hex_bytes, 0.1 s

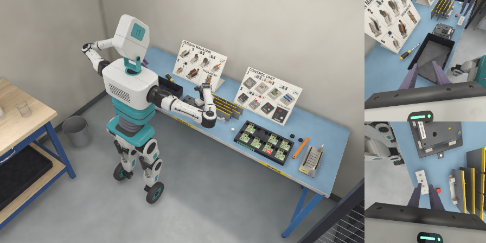R 200 1423 1356, 0 100 0, 84 0 54, 25. L -223 1254 1695, 58 82 0, 0 0 -100, 48. Base. Camera 1505, 3 74 67, 100 -4 0

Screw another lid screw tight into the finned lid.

7D47E08448067F66B8CDC800800800800800800A05800800800
